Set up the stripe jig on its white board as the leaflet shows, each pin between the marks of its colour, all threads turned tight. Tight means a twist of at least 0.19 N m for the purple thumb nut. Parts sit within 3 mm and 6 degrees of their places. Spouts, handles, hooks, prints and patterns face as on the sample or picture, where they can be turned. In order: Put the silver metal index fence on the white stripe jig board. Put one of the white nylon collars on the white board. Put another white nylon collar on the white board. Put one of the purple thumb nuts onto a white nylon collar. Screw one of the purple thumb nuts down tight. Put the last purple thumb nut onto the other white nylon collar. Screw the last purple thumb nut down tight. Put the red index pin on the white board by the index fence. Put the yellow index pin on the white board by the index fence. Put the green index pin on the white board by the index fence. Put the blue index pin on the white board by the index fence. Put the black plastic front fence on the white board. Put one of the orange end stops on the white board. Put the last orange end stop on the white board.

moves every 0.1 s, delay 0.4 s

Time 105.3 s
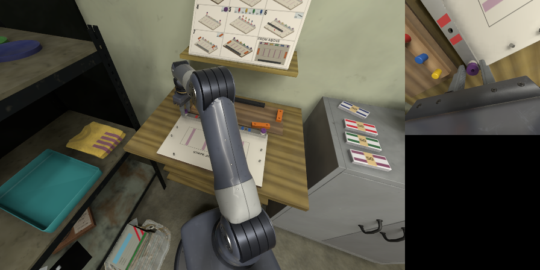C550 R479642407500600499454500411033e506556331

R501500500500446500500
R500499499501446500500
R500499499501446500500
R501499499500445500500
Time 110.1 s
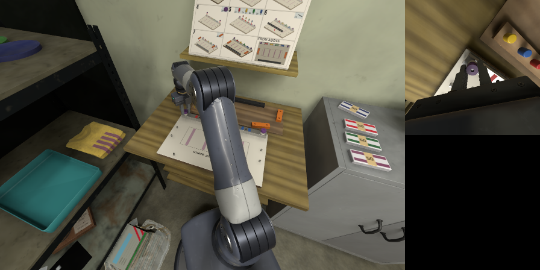C550 R479642407500600500584500554024e506556331

hold
hold
R501499500500496500500
R501499500500477500500
R500499499500457500500
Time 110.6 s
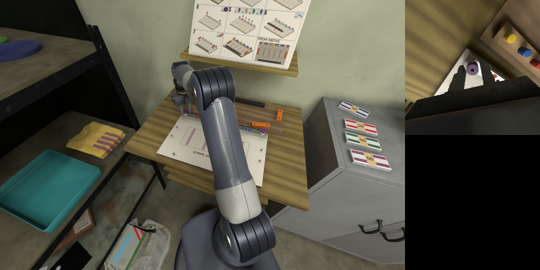C550 R479642407500600500584500554032e506556331

R500499499500448500500
R501499499500446500500
R501500499500445500500
R501499499500445500500
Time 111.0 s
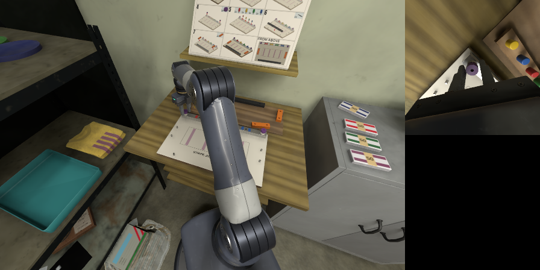C550 R479642407500600500569500573032e506556331

R501499499500445500500
R501499499500446500500
R501499499500446500500
R500499499500446500500
